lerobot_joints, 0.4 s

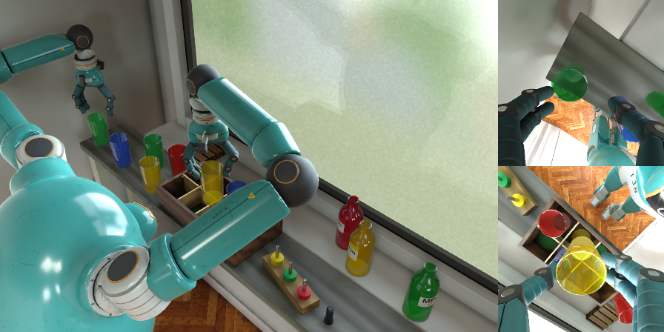R joints 123 49 -64 107 120 -101 -47, 346 -36 1159, 0 -1 -100, -74 67 -1, 49, tips 0 -34 145, 12 32 146, -12 32 146. L joints 103 123 -79 109 -69 98 -47, 302 518 1088, -1 -1 -100, 55 -83 0, 69, tips 0 44 146, 12 -43 147, -12 -43 147. Torso joints 462. Base. Camera -138 -776 1868, 49 61 -62, 77 -64 -1
{"right_j1.pos": 122.9, "right_j2.pos": 48.8, "right_j3.pos": -64.5, "right_j4.pos": 107.0, "right_j5.pos": 119.7, "right_j6.pos": -101.1, "right_j7.pos": -47.4, "right_grip.pos": 39, "right_thumb_x.pos": 0.0, "right_thumb_y.pos": -33.6, "right_thumb_z.pos": 145.4, "right_index_x.pos": 11.5, "right_index_y.pos": 32.1, "right_index_z.pos": 146.2, "right_middle_x.pos": -11.5, "right_middle_y.pos": 32.1, "right_middle_z.pos": 146.2, "left_j1.pos": 102.6, "left_j2.pos": 123.2, "left_j3.pos": -79.1, "left_j4.pos": 109.0, "left_j5.pos": -69.4, "left_j6.pos": 97.7, "left_j7.pos": -46.6, "left_grip.pos": 55, "left_thumb_x.pos": 0.0, "left_thumb_y.pos": 43.7, "left_thumb_z.pos": 145.6, "left_index_x.pos": 11.5, "left_index_y.pos": -42.7, "left_index_z.pos": 146.7, "left_middle_x.pos": -11.5, "left_middle_y.pos": -42.8, "left_middle_z.pos": 146.8, "t1.pos": 461.7, "forward.pos": 0.0, "left.pos": 0.0, "turn_left.pos": 0.0}

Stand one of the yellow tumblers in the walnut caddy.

{"right_j1.pos": 122.8, "right_j2.pos": 48.8, "right_j3.pos": -64.4, "right_j4.pos": 107.1, "right_j5.pos": 119.7, "right_j6.pos": -100.9, "right_j7.pos": -47.3, "right_grip.pos": 27, "right_thumb_x.pos": 0.0, "right_thumb_y.pos": -25.3, "right_thumb_z.pos": 143.8, "right_index_x.pos": 11.5, "right_index_y.pos": 24.8, "right_index_z.pos": 144.7, "right_middle_x.pos": -11.5, "right_middle_y.pos": 24.9, "right_middle_z.pos": 144.7, "left_j1.pos": 101.5, "left_j2.pos": 123.7, "left_j3.pos": -79.5, "left_j4.pos": 105.8, "left_j5.pos": -70.4, "left_j6.pos": 97.5, "left_j7.pos": -50.7, "left_grip.pos": 56, "left_thumb_x.pos": 0.0, "left_thumb_y.pos": 44.4, "left_thumb_z.pos": 145.5, "left_index_x.pos": 11.5, "left_index_y.pos": -43.0, "left_index_z.pos": 146.7, "left_middle_x.pos": -11.5, "left_middle_y.pos": -43.1, "left_middle_z.pos": 146.8, "t1.pos": 461.8, "forward.pos": -0.2, "left.pos": -0.2, "turn_left.pos": 0.0}
